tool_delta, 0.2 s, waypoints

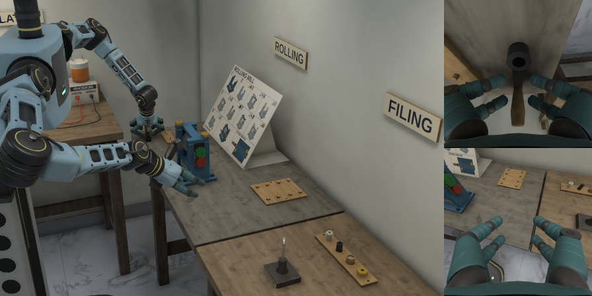R -89 704 1230, 61 64 47, 61 0 -79, 47, tips 19 -31 131, 19 32 131, -19 31 131, -19 -31 131. L -315 874 1947, -10 91 41, -98 0 -22, 29, tips 19 23 109, 19 -23 109, -19 -23 109, -19 23 109. Base. Camera 1681, 0 44 90, 100 0 0

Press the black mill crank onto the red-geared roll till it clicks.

R500500500500500500499t500500500i500500500m500500500r500500500 L500500501500500500501t500500500i500500500m500500500r500500500 B500500500
